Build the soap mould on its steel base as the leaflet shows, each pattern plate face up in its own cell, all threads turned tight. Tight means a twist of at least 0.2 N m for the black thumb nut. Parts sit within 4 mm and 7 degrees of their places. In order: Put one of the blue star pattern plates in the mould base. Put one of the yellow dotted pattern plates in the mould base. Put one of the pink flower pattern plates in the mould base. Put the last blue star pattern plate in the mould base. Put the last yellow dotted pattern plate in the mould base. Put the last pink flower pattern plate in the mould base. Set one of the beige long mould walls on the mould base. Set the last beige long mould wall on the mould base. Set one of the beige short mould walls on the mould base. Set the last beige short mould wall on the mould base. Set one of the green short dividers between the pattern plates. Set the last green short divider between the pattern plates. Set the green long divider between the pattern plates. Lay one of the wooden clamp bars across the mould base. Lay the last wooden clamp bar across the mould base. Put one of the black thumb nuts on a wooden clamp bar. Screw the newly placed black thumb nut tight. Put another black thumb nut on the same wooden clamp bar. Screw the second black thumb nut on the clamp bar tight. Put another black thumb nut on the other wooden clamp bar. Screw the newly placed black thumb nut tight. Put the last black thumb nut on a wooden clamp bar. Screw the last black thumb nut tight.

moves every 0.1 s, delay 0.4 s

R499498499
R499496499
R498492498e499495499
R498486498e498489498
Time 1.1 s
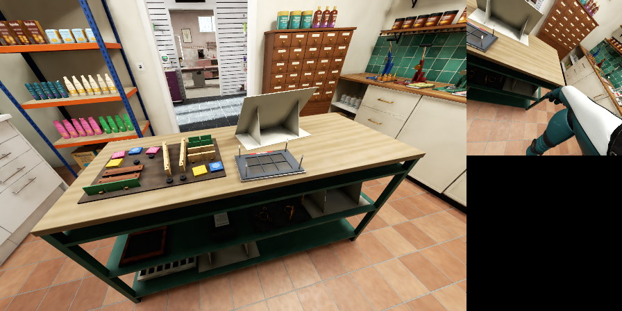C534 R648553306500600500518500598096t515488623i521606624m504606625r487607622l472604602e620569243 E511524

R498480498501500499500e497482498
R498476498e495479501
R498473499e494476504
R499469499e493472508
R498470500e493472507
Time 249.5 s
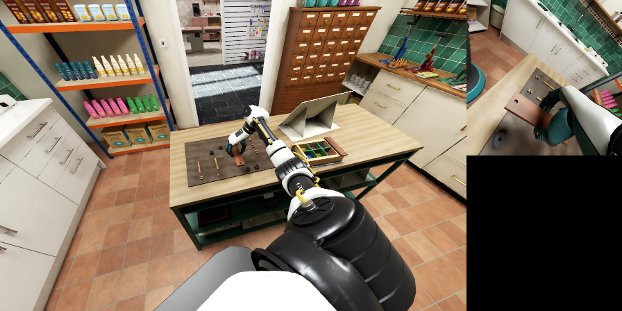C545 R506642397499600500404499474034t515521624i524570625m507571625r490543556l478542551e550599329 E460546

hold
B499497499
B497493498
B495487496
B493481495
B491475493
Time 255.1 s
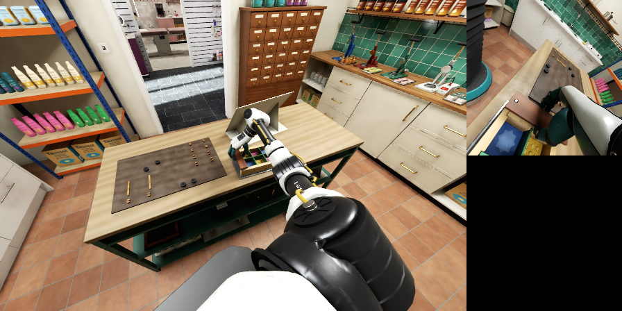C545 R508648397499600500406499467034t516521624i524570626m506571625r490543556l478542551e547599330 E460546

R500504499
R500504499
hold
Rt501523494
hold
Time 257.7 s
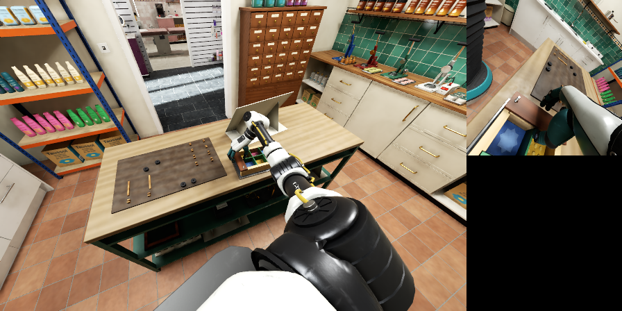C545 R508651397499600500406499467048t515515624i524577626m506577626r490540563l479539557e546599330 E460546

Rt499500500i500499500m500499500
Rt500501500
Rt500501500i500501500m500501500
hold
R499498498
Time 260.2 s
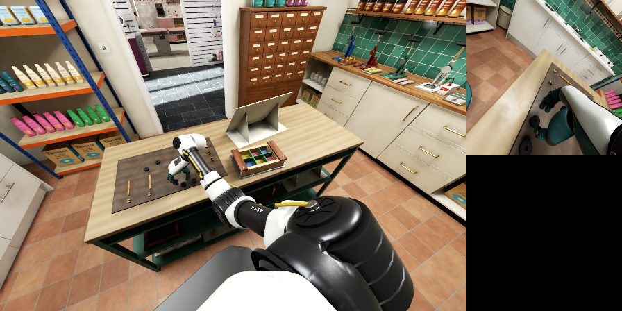C545 R438656364500600500407500462035t515522624i524572625m506572625r490540566l479539559e500613309 E460546

R501506500
R501515500
R501519500
R501515499
R500508499
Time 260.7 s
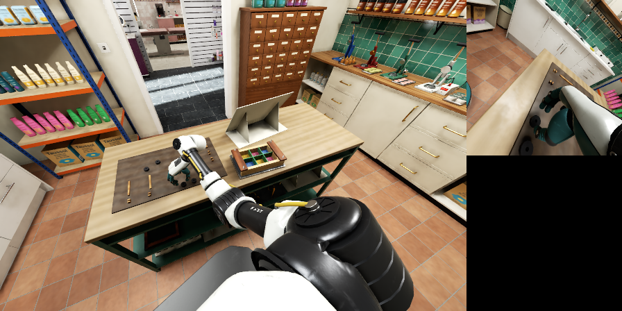C545 R438657364500600500407500462035t515522624i524572625m506572625r490540566l479539559e500613309 E460546

hold
hold
Rt500506500i500495500m500494500
Rt500502500i500499500m500499500
Rt500507499i500497500m500497499r500500499l500500499
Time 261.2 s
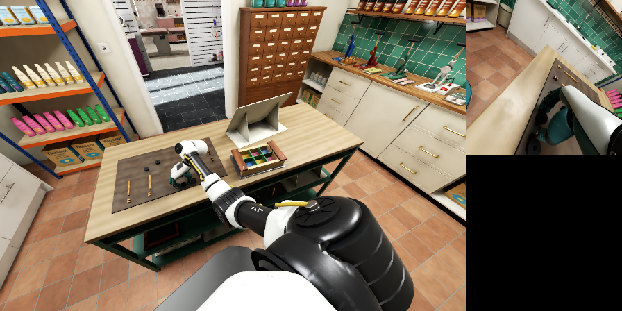C545 R439664364500600500407500462035t515522624i524572625m506572625r490540566l479539559e500613309 E460546

Rt500504500i500496500m500495500r500499500l500500501
Rm500496500r500500501
Rt500503500i500496500m500496500r500500501l500500501
Rt499500500i500501500m500499500
Rt500505498i500498499m500497499r500500498l500500499
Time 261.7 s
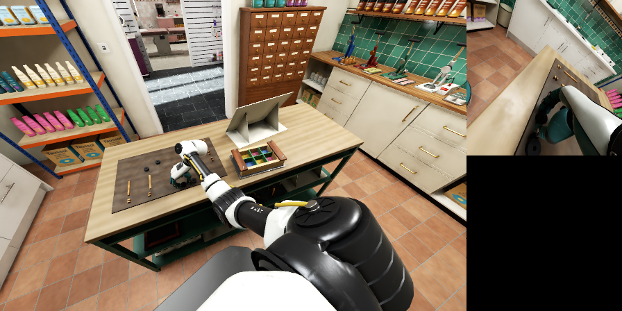C545 R439664364500600500407500462027t515527624i524569625m506569625r490540566l479539559e500613309 E460546

Rt501511497i499496499m500495498r500500497l501500497
Rt501514496i499494498m500494497r500500497
Rt501512497r500500497l501501497
Ri499494499m500493498r500500497l501500497
Rt501512497r500500497l501500498
Rr500500497l500500498
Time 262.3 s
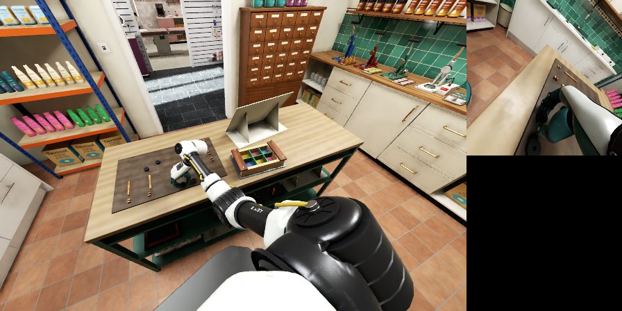C545 R439664364500600500407500462020t515530624i524565625m506565625r490540564l479539558e500613309 E460546

Rr500500497l500500498
hold
Rr500501498l500501498
hold
R500493499
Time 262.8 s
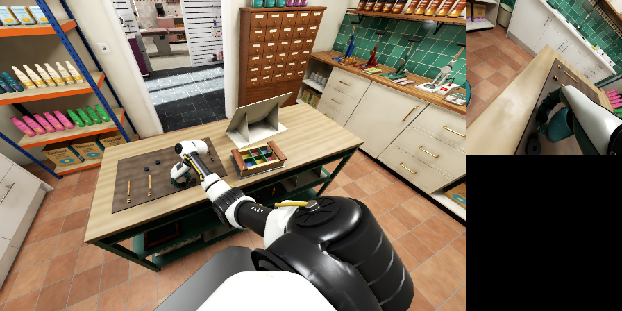C545 R439664364500600500407500462019t515530624i523564625m506565625r490540560l479539555e500613309 E460546

R500483499r499501499l500501499
R500469499
R500456498500499499500
R506450502500500499500r500501499l500501499
R516452510500503500500
R531465520500506500500
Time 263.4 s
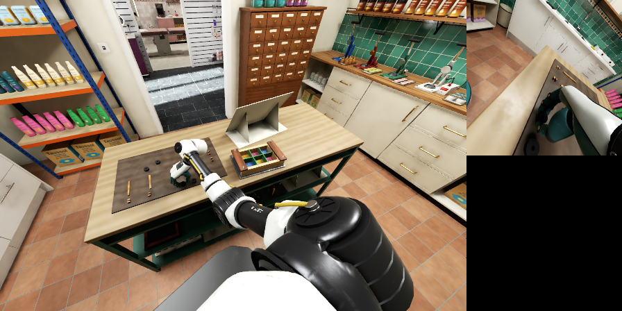C545 R439660364500600500407500462019t515530624i523564625m506565625r490541557l479541552e500613309 E460546

R545481530500508500500
R554494537499510500500
R557499539499511500500
R557499539500511500500
R555498537500510500500
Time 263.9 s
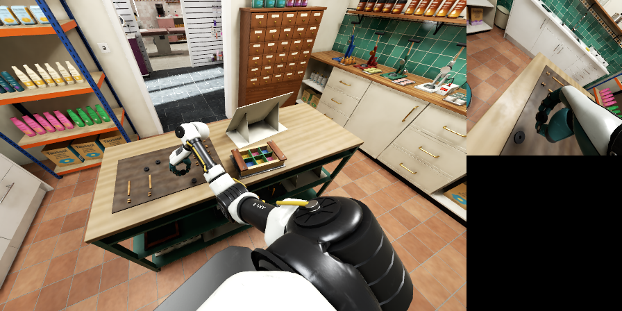C545 R445641369500600501406500466019t515530624i523564625m506565625r490542556l478542551e505612314 E460546

R554498537500510500500
R549498534500509500500
R541498527501508500500
R529498519501506500500
R517498511
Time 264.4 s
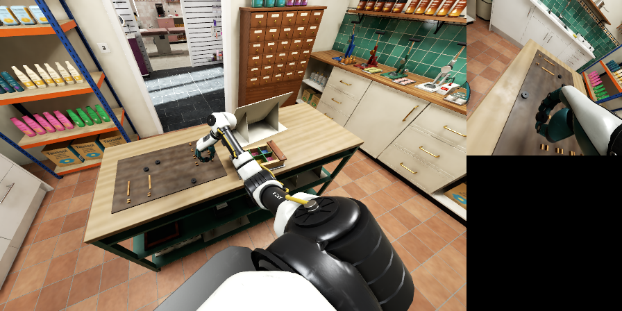C545 R471640387500600500402500482019t515530624i523564625m506565625r490542556l478542551e526608324 E460546

R507498504
hold
hold
R500498498
hold
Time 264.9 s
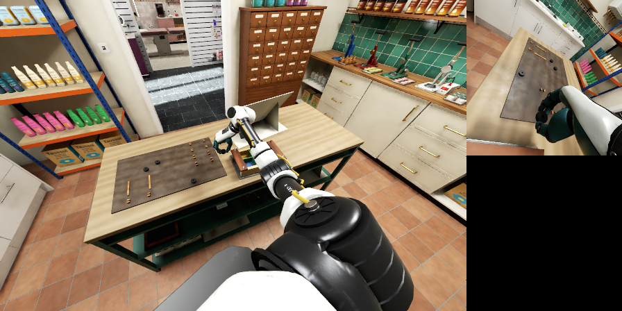C545 R489640400500600500400500494019t515530624i523564625m506565625r490542556l478542551e537602330 E460546

B502493494
B506481483
B510466471
B513455462
B515447455
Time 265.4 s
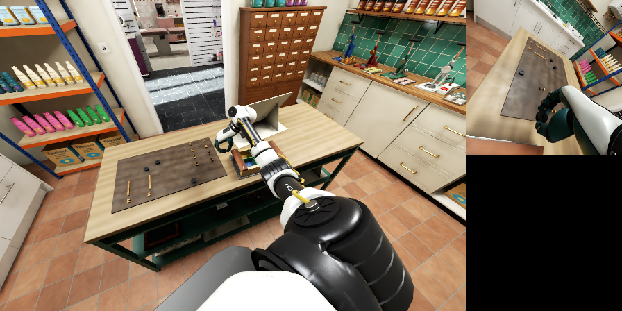C545 R490640401500600500400500494019t515530624i523564625m506565625r490542556l478542551e538601330 E460546

B516444452
B515445453
B514450457
B511460465
B508472475
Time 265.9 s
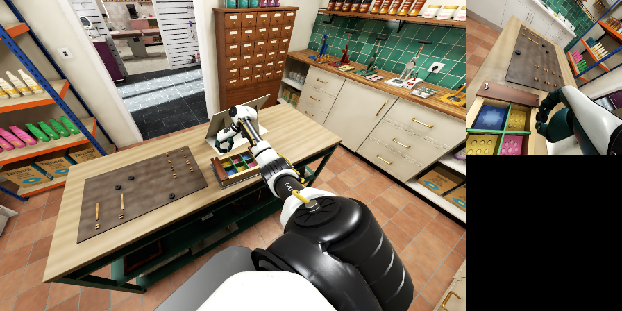C545 R491640401500600500400500494019t515530624i523564625m506565625r490542556l478542551e535601328 E460546

B504486487
hold
hold
hold
hold
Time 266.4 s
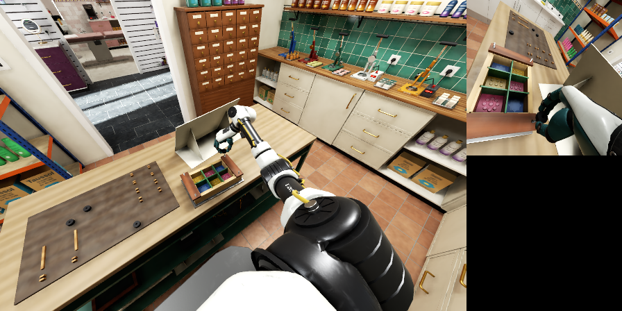C545 R489640399499600500400499494019t515530624i523564625m506565625r490542556l478542551e536602327 E460546

hold
hold
hold
hold
R498502497
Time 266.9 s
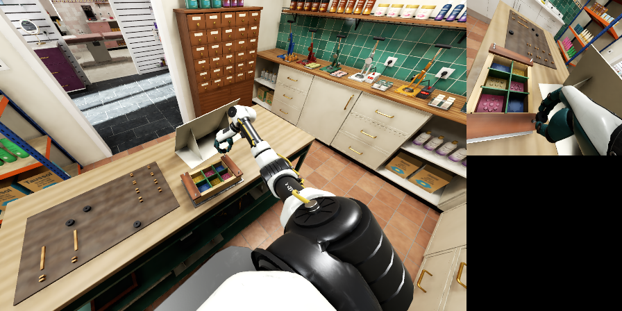C545 R490640401500600500400500494019t515530624i523564625m506565625r490542556l478542551e538601331 E460546

R498507498
R499507499
hold
hold
hold
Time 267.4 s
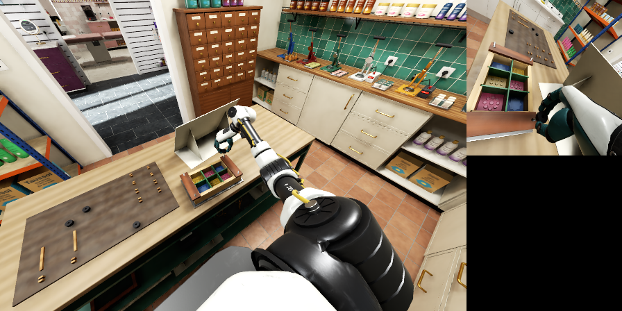C545 R489642401500600500400500494019t515530624i523564625m506565625r490542556l478542551e537602330 E460546

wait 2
R500498497
R500499496
R500501497
R500502498
R500503498
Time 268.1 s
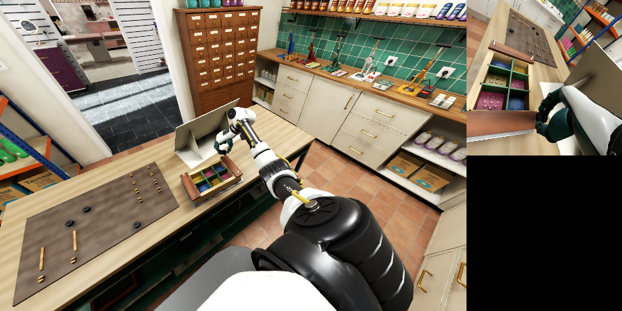C545 R489643401500600500400500494019t515530624i523564625m506565625r490542556l478542551e537602330 E460546

R500503498
R500504498
R500505498
R500504498
R500503498
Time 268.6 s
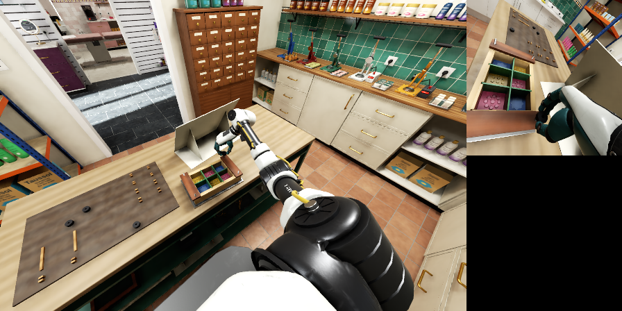C545 R489644400500600500400500494019t515530624i523564625m506565625r490542556l478542551e537602329 E460546

R500501498
hold
hold
hold
Rt500506499i500497499m500497499
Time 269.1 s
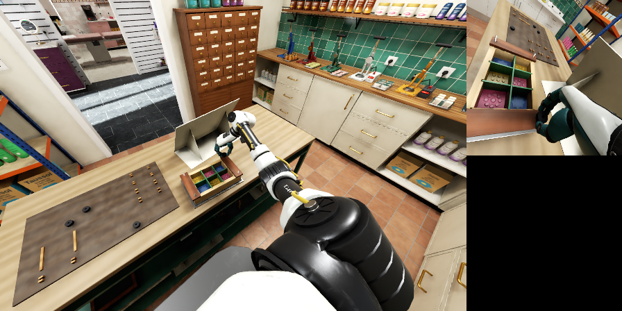C545 R490647400500600500400500494019t515530624i523564625m506565625r490542556l478542551e537603329 E460546

Rt500501500i500500501m500499500
Rt500498500i500502500m500502500
Rt501496500i500504500m500504500
R500498498t501494500i500507500m500506500r500499502l500499501
Ri500505500m500505500r500497503l501497503
Rr500499506l500499504
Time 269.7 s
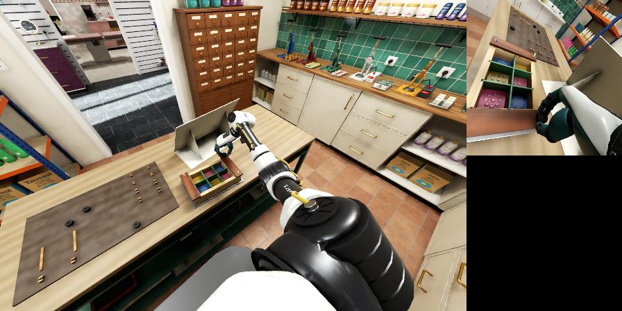C545 R490647400500600500400500494021t515529624i524565625m506565625r490542556l478542551e537603329 E460546

Rr500500504l500499503
R505498493500501500500r500500503l501499505
R514499483r500500502
R516500486m500499500r500500502l501500504
R506499503r500500502l500500502
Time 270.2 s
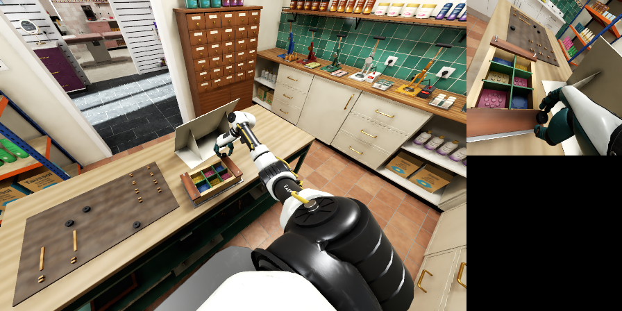C545 R490647400500600500400500494033t515523624i523571626m506572625r490540560l478540553e536603329 E460546

R500498523m500494499r500500502
R502499535500500499500m499491498r500500502
R495499527m498490498
R475498508i498492499m499496499
R469498488i499493499m500501500
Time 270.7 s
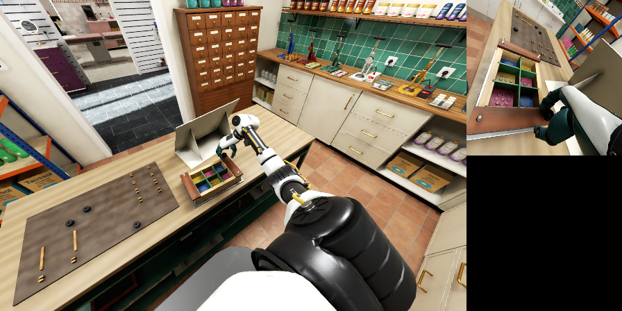C545 R493647397499600500400499495037t515523624i523571625m507578627r490540564l479539559e542605327 E460546

R487496479i500499500
R502497474m500502500
R497498470
R500498474
R521498485t505505500
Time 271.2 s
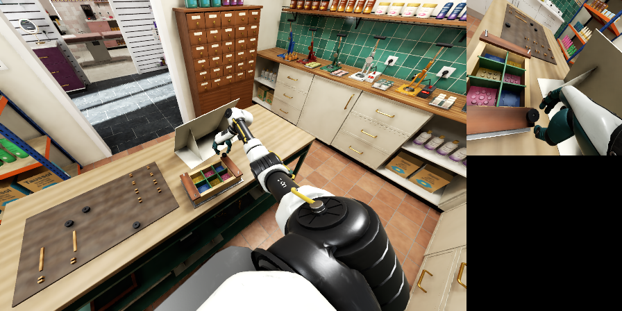C545 R486648404500600499400500495032t515523624i523571625m506569625r490540566l479539560e529599332 E460546

R532498502t502503500
R519499517t500501500
R503499528t499500500
R503499537
R495499527m499492499
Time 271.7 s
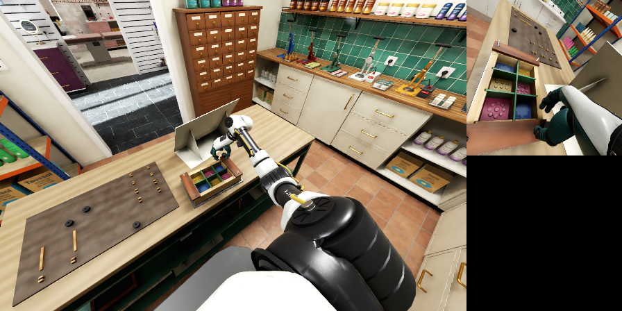C545 R488647395501600501400501494034t516522624i524571625m506571625r490540566l479539560e540607325 E460546

R475498507
R469498487i499493499m500499500
R487496478i500498500m500501500
R502497475i500500499
R497498471i500501500
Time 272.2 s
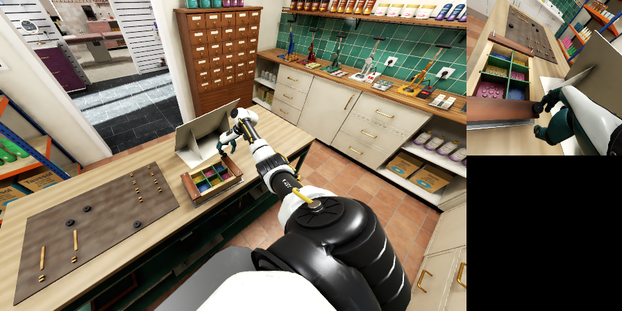C545 R492648407500600499400500495035t515523625i524574626m506571625r490540566l479539560e531597333 E460546

R500498474t505503500
R521498485t505506499
R532498502
R519499517t500501500
R503499528t499499500
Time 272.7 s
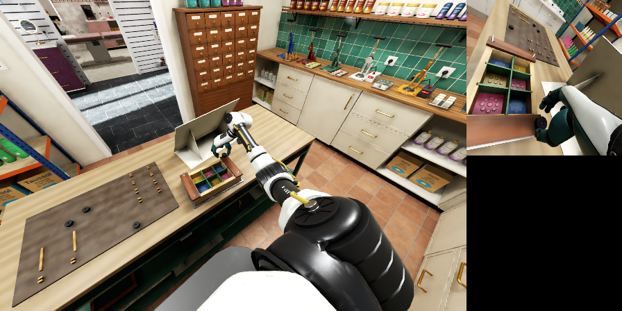C545 R486647398501600501400501495038t512517625i524571625m506571625r490540566l479539560e535605327 E460546

R503499537
R495499527m499492499
R475499507i498492499
R469498487i499493499m500499500
R487496478i500499500m500501500
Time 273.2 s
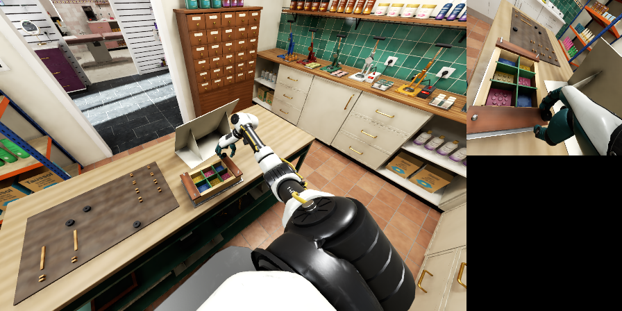C545 R492647400500600500400500494037t516523624i524572625m507578626r490540566l479539560e539603329 E460546

R502497475
R497498471
R500498475t505503500
R521498485t505506500
R533498502t502504500
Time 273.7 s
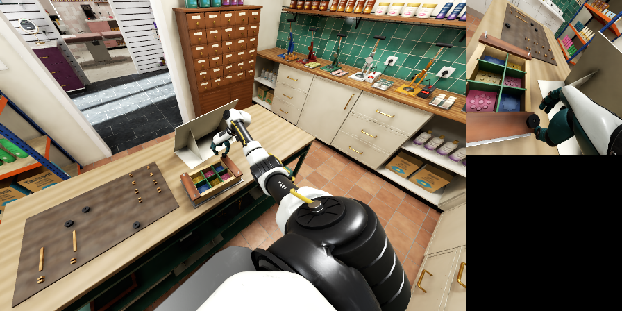C545 R485647403500600500400500495035t512521624i523570625m506571625r490540566l479539560e531601330 E460546

R519498517t500501500
R503499528
R503499536t499499500
R495499527m499492499
R475498508
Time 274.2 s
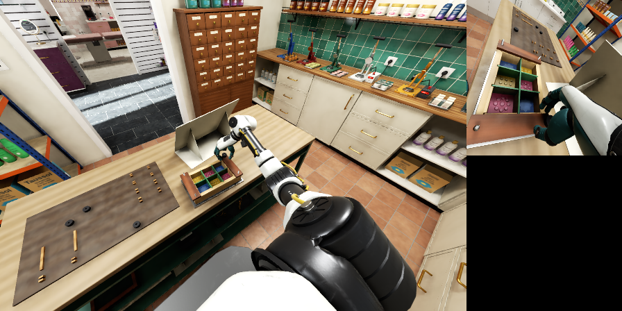C545 R492647396501600501400501495033t516523624i524571625m506572625r490540566l479539560e544606326 E460546

R469498487i499493499m500499500
R486497478i500498500m500501500
R502497474i499500500
R497498471i500501500m500501500
R501498474t506503500
